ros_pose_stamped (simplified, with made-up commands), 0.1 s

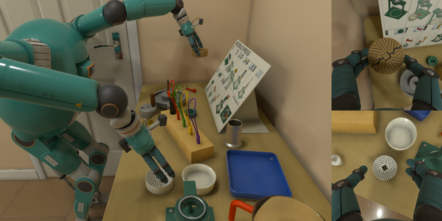R 485 -482 864, 37 18 -91, 43 -90 0, 88, tips 0 -53 145, 12 52 147, -12 52 147. L 671 177 998, 46 -8 -88, -20 -98 -1, 71, tips 0 44 145, 12 -45 147, -12 -44 147. Base. Camera 525 -936 1281, -3 87 -49, 100 0 -5
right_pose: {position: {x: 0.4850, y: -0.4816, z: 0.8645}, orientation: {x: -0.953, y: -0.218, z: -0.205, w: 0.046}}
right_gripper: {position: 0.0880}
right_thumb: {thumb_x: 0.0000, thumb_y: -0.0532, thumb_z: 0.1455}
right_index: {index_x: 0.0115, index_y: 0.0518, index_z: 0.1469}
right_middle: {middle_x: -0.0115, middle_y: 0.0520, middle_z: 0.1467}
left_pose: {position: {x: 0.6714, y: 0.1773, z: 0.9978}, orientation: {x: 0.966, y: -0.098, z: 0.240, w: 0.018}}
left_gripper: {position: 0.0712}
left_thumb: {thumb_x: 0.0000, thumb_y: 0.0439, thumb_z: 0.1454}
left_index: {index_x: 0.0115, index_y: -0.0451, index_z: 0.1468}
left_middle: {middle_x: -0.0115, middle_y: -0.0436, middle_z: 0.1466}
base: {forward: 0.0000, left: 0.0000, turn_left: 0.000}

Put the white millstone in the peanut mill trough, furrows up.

right_pose: {position: {x: 0.4824, y: -0.4805, z: 0.8605}, orientation: {x: -0.953, y: -0.218, z: -0.206, w: 0.046}}
right_gripper: {position: 0.0885}
right_thumb: {thumb_x: 0.0000, thumb_y: -0.0540, thumb_z: 0.1454}
right_index: {index_x: 0.0115, index_y: 0.0526, index_z: 0.1469}
right_middle: {middle_x: -0.0115, middle_y: 0.0530, middle_z: 0.1466}
left_pose: {position: {x: 0.6708, y: 0.1770, z: 0.9991}, orientation: {x: 0.965, y: -0.099, z: 0.241, w: 0.018}}
left_gripper: {position: 0.0563}
left_thumb: {thumb_x: 0.0000, thumb_y: 0.0139, thumb_z: 0.1387}
left_index: {index_x: 0.0115, index_y: -0.0193, index_z: 0.1428}
left_middle: {middle_x: -0.0115, middle_y: -0.0203, middle_z: 0.1428}
